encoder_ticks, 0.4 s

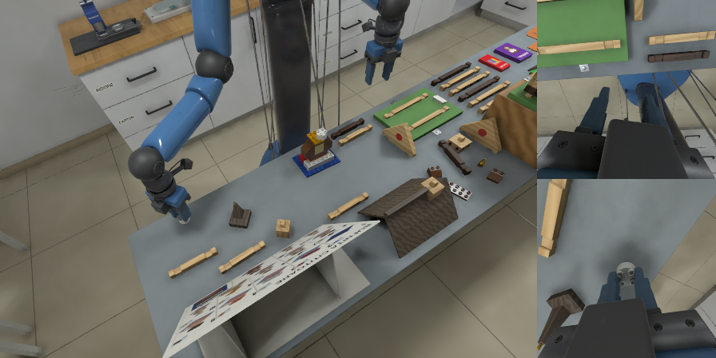R joints 39 13 77 0 -89 -2, 414 -492 61, 0 0 -100, -61 -79 0, 25. L joints -2 -46 139 0 -94 2, 165 213 151, 0 0 -100, 0 -100 0, 50. Torso joints 747. Base. Camera 892 -285 750, -60 7 -80, 26 96 -11
2497,2193,2921,2046,1033,2027,25,2029,1528,3633,2048,983,2068,50,747,0,0,2048

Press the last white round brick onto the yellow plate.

2397,2060,3143,2048,943,2217,0,2029,1528,3633,2049,983,2068,50,747,0,0,2048
